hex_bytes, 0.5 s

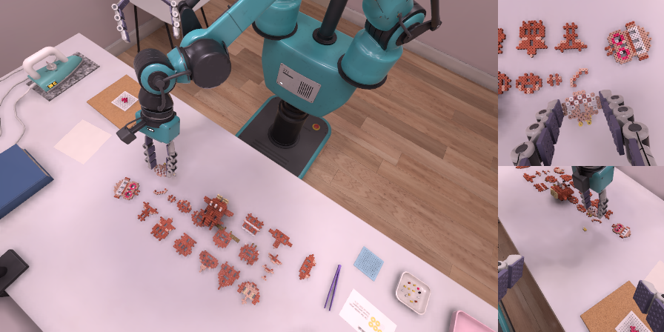R -226 423 555, 16 60 -78, -98 3 -18, 116. L -192 564 251, -15 93 -35, -91 1 42, 44. Camera 651, 7 91 42, 100 -7 0

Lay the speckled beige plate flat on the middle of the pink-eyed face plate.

800800800800800800000B00AEF9EE6B07E4B31ABA
